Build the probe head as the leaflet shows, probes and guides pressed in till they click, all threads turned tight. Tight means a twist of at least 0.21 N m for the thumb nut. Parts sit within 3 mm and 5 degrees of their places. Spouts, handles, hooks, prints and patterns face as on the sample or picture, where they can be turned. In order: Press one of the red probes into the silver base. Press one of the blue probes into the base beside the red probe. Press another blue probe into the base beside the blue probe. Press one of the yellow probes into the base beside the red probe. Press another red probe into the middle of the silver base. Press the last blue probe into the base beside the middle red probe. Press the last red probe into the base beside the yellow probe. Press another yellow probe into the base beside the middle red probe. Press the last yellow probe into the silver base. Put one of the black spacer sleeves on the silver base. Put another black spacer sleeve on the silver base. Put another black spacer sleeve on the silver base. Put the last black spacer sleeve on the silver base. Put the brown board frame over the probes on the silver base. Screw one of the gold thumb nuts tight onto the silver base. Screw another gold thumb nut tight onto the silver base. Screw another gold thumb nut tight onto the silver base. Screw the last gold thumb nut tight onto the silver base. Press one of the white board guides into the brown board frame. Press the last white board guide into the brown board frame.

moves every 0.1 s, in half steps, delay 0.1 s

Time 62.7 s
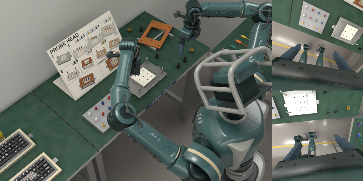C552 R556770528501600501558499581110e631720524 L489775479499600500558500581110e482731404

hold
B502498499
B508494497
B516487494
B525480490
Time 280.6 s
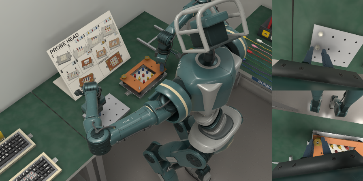C552 R531826545500600500455500411025e582758598 L446830471499600500569500572028e460761398

R498498499500614500500
R498498499500614500500e500494500
R498498499500612500500
R498498499500614500500
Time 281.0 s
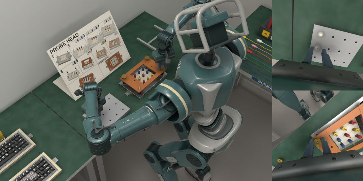C552 R531826545500600500404500472025e582758599 L446830471499600500569500572028e460761398

R498498499500604500510
R498498499500562500508
R500500500500508500500
R502500501500448500500
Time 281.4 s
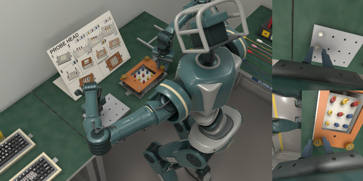C552 R531826545500600500407500537033e582759599 L446830471499600500569500572028e460761398

R502500501500408500500
R500500500500386500500e500494500
R500500500500384500500
R500500500500384500500
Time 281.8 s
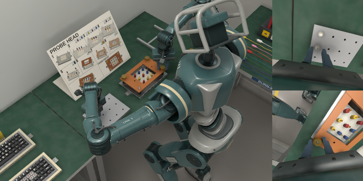C552 R531826545500600500401500484033e582759599 L446830471499600500569500572028e460761398

R500502500500382500500
R500500500500382500500e500494500
R500500500500382500500
R500500500500382500500
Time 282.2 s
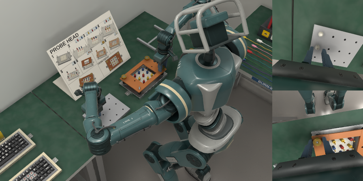C552 R531826545500600500445500416033e582758598 L446830471499600500569500572028e460761398

R500500500500382500500
R500500500499382502500e504494501
R500500500499382502500
R500500500500380500500
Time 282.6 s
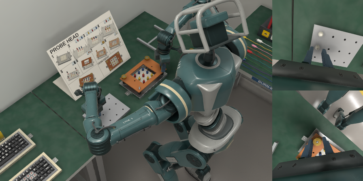C552 R531826545500600500525500403033e582758598 L446830471499600500569500572028e460761398

R500500500500382500500
R500500500500382500500e500498500
R500500500500384500500
R500500500500384500500
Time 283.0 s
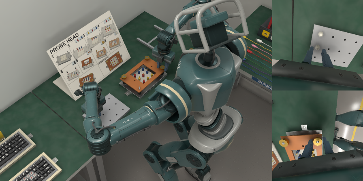C552 R531826545500600500589500454033e582758599 L446830471499600500569500572028e460761398

R500500500500382500500e500498500
R500500500500382500500
R500500500500382500500
R500500500500382500500
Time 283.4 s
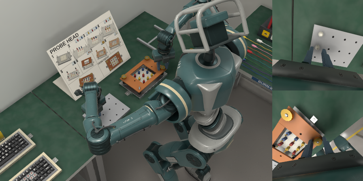C552 R531826545500600500594500535033e582757598 L446830471499600500569500572028e460761399

R500500500500382500500e500494500
R500500500500384500500
R500500500500382500500
R500500500500382500500
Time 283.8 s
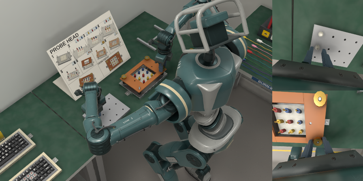C552 R531826545500600500537500593033e582757598 L446830471499600500569500572028e460761399

R500500500500390500467e500494500
R500500500500432500500
hold
hold
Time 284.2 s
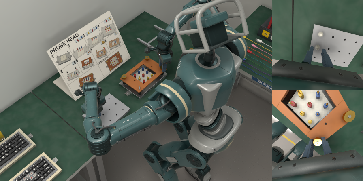C552 R531826545500600500468500595027e582757598 L446830471499600500569500572028e460761398

hold
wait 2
R501500498500524500500
R501500498500552500500
R501500498500580500500
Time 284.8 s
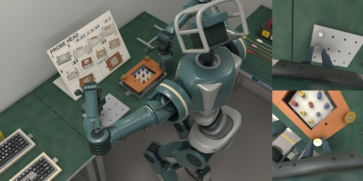C552 R531826545500600500472500596027e582757598 L446830472499600500569500572028e460761398

R499500498500600500500
R499500498500612500500
R499500498500614500500
R499500498500616500500e498496499
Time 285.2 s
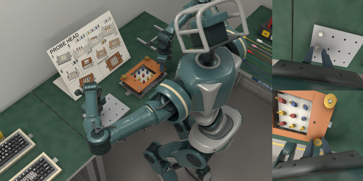C552 R531826545500600500536500593027e582758598 L446830472499600500569500572028e460761398

R499498498500616500500
R499498498500616500500
R499498498500614500500
R499498498500614500500
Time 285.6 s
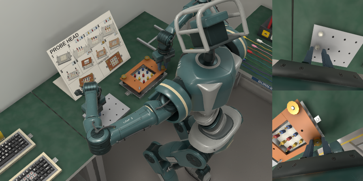C552 R531826545500600500593500538027e582758598 L446830472499600500569500572028e460761399

R499498498500616500500e498498499
R499498498500618500500
R499498498500618500500
R499498498499616502500
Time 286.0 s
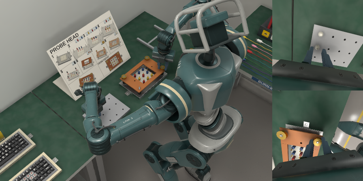C552 R531826545500600500591500459027e582758599 L446830472499600500569500572028e460761399

R499498498499614502500e502494501
R499498498500614500500
R499498498500614500500
R498498499500616500500
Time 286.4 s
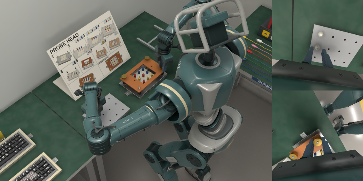C552 R531826545500600500533500406027e582758598 L446830471499600500569500572028e460761399

R498498499500616500500
R498498499500616500500
R498498499500616500500e500494500
R498498499500616500500
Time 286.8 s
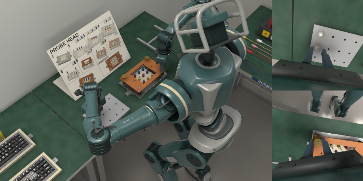C552 R531827545500600500455500411027e582759599 L446830471499600500569500572028e460761399

R498498499500614500500
R498498499500616500500
R498498499500614500500
R498498499500616500500
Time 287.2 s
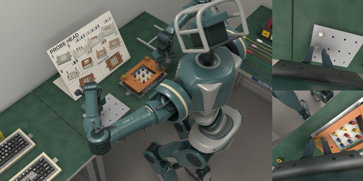C552 R531827545500600500404500471027e582759599 L446830471499600500569500572028e460761398

R498498499500606500510e500494500
R498498499500562500506
R500498500500508500500
R502500501500448500500
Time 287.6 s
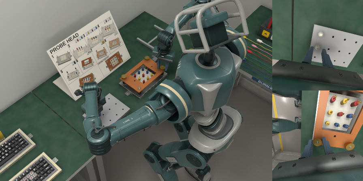C552 R531826545500600500407500538033e582758599 L446830471499600500569500572028e460761398

R502500501500406500500
R500500500500386500500
R500500500502384501500e498498499
R500500500502384501500
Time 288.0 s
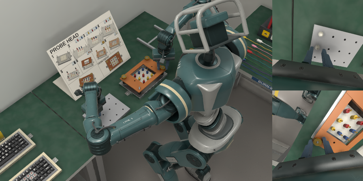C552 R531826545500600500401500484033e582759599 L446830471499600500569500572028e460761398

R500500500500382500500
R500500500500382500500e499494498
R500500500500384500500
R500500500500382500500
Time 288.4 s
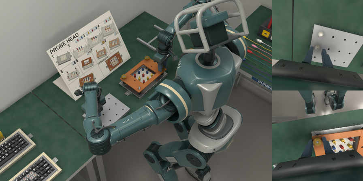C552 R531826545500600500446500416033e582758599 L446830471499600500569500572028e460761399

R500500500500382500500
R500500500500382500500e500500500
R500500500500382500500
R500500500500382500500e500494500
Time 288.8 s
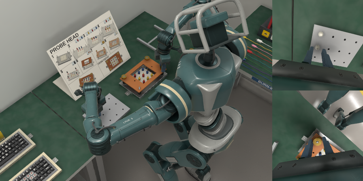C552 R531826545500600500526500403033e582758599 L446830471499600500569500572028e460761398

R500500500500382500500
R500500500500382500500
R500500500500382500500
R500500500500384500500e500496500
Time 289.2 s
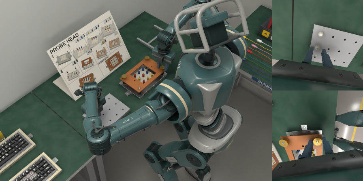C552 R531826545500600500589500454033e582758598 L446830471499600500569500572028e460761399

R500500500500384500500
R500500500500382500500
R500500500500382500500
R500500500500382500500e500496500
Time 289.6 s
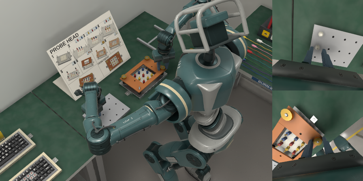C552 R531826545500600500594500535033e582758598 L446830471499600500569500572028e460761399

R500500500500382500500
R500500500500382500500
R500500500500382500500e500498500
R500500500500382500500
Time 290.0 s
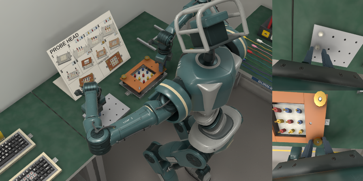C552 R531826545500600500537500593033e582758598 L446830471499600500569500572028e460761399

R500498500500390500467
R500500500500430500500
R498500499500480500500
R499500498500524500500
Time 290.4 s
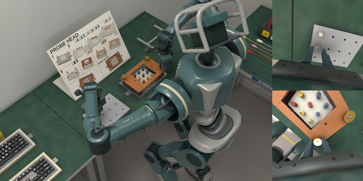C552 R531826545500600500467500594027e582758599 L446830472499600500569500572028e460761399

R499500498500550500500
R501500498500576500500e500494500
R502500499500594500500
R501500498500604500500
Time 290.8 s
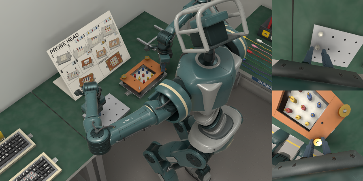C552 R531826545500600500497500600025e582757598 L446830472499600500569500572028e460761399

R501500498500606500500
R501500498500606500500
R501500496500608500500e500494500
R501500496500608500500
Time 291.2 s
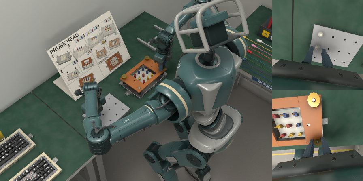C552 R531826545500600500564500577025e582758599 L446830472499600500569500572028e460761399

R501500496500606500500
R499500496498604501500
R499500496498606501500
R499500496499606502500
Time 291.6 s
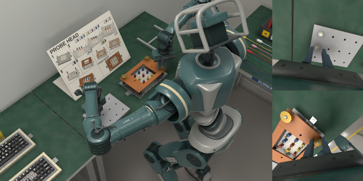C552 R531826545500600500599500512025e582757598 L446830472499600500569500572028e460761398

R499500496499606502500e500496500
R497500495499608502500
R497500495499608502500
R497498497499606502500
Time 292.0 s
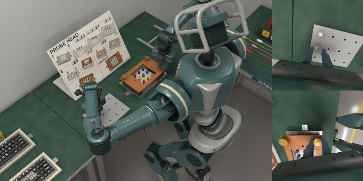C552 R531826545500600501576500435025e582758598 L446830472499600500569500572028e460761398

R497498497499600502500
R497498497499566502500
hold
hold
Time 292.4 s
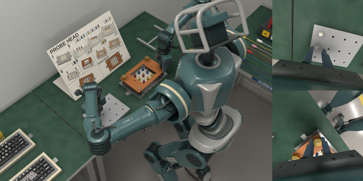C552 R532826545501600500531500405025e582758599 L446830471499600500569500572028e460761398

hold
R496498499499534502500
R496498499499568502500e497494497
R496498499499584502500
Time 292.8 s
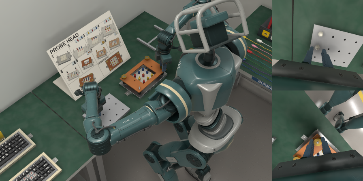C552 R532826545501600500522500402025e582758599 L446830472499600500569500572028e460761398

R496498499499582502500
R496498499499554502500
hold
hold
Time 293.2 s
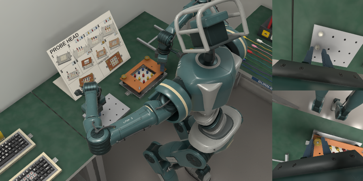C552 R531826545500600500474500404025e582758599 L446830471499600500569500572028e460761399

hold
R496498499500506500511
hold
hold
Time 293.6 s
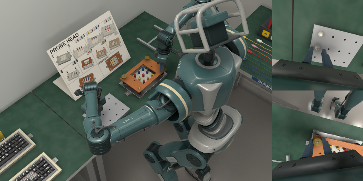C552 R531826545500600500471500404033e582758599 L446830471499600500569500572028e460761399

hold
R502492501 L500494500
R502478501500500500500 L500484500
R513470512500492500500
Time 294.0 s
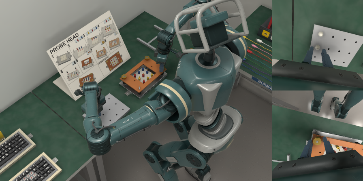C552 R531825545500600500470500405036e582758598 L446829471499600500569500572028e460761398

R530474532500480500500 L500504500
R553484554500470500506 L500516500
R571496569500464500500
R581504579500462500500e638508506
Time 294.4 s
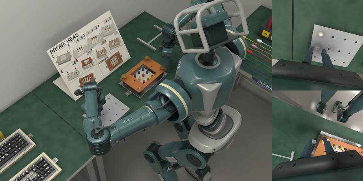C552 R539820553500600500485500401041e592756601 L446830471500600500569500572028e460761398

R583510584500462500500e646514494
R583510584502462501500e640516479
R584510582502462501500 L500500500
R585510584500462500500
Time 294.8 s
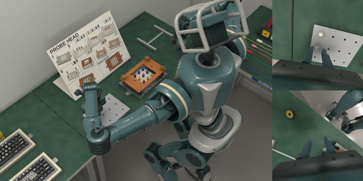C552 R556822570499600500513500401042e621759600 L446830472500600500569500572028e460761399

R585514584501462498500
R578524580501462498500
R567540568502466501500
R550548550502476501500
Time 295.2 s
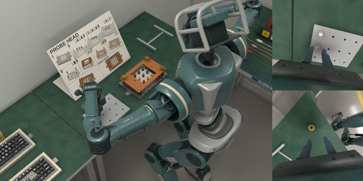C552 R573826586500600500538500408042e646763590 L446830471500600500569500572028e460760399

R527546527501486498500
R511534512501494498500
hold
R500504500
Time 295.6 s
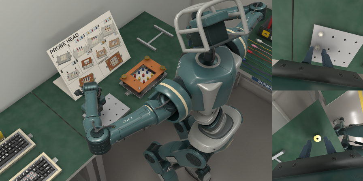C552 R578835592500600500546500411042e652765586 L446830471500600500569500572028e460760399

hold
hold
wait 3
R498510499
R498522499
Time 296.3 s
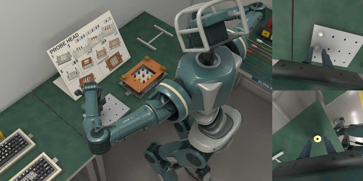C552 R578835592500600500546500411042e652765586 L446830471499600500569500572028e460760399

R500530500
R500526500
R500516500
hold
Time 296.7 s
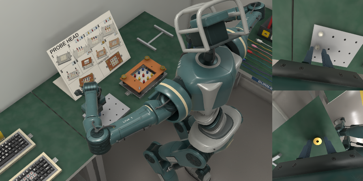C552 R578840591500600500546500411042e650765586 L446830471499600500569500572028e460760399

hold
R499500502500500500460
R499500502500500500460
R500500500500500500460
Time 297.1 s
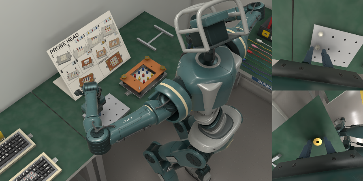C552 R578840592500600500546500411036e650766587 L446830471499600500569500572028e460760399

hold
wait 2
R500496500
R498482499500498500500
R493464494500492500500
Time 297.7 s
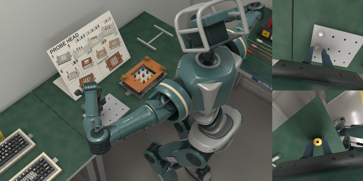C552 R578840591500600500546500411027e650766587 L446830471499600500569500572028e460760399

R478448477500482500500
R460442459500472500500
R441450440500466500500
R430464427500464500500e419482547 Le502500501
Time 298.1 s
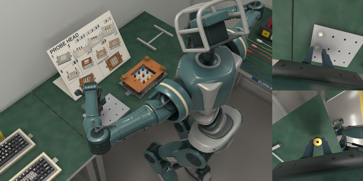C552 R573831587500600500556500417027e648765588 L446830471499600500569500572028e460760399

R424474421500464500500e401474550
R424478421500464500500
R422480420498464499500
R422482420498466499500
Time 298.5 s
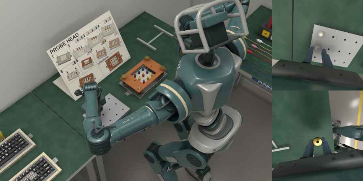C552 R556824570500600501577500437027e622759600 L446830471499600500569500572028e460761399

R422482420500466500500
R423482423499466502500
R422480420498464501500
R422480420498464501500e373478478
